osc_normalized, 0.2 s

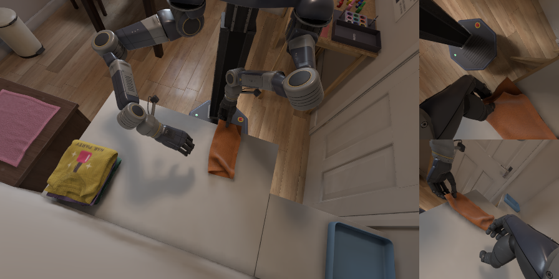R 460 -194 892, 3 18 -98, 14 97 18, 40, tips 15 19 124, 21 74 126, 4 75 125, -13 75 122, -28 77 109. L 298 -3 806, 81 -13 -58, 57 -9 82, 2, tips 15 -40 123, 21 -57 125, 4 -57 124, -13 -54 122, -27 -55 109. Base. Camera 753 -114 1615, -41 4 -91, -7 99 7

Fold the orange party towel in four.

[0.000, 0.000, 0.000, 0.000, 0.000, 0.000, 0.15, 0.000, 0.000, 0.000, 0.000, 0.000, 0.000, 0.000, 0.000, 0.000, 0.000, 0.000, 0.000, 0.000, 0.000, 0.000, 0.002, -0.002, 0.023, 0.004, 0.016, 0.000, 1.00, 0.000, 0.000, 0.000, 0.000, 0.000, 0.000, -0.001, 0.006, 0.000, 0.000, 0.000, 0.000, 0.000, 0.007, 0.000, 0.000, 0.000, 0.000]
